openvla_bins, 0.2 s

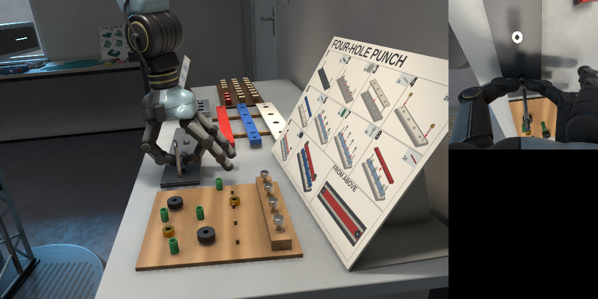R -97 30 763, 13 91 40, 98 -7 -17, 10, tips 0 -19 158, 30 110 168, 0 15 160, -30 110 168. Base. Camera 360, -8 -91 -40

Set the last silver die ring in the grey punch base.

128 133 130 128 128 128 0 128 128 128 128 128 128 128 128 128 128 128 128 128 128 128
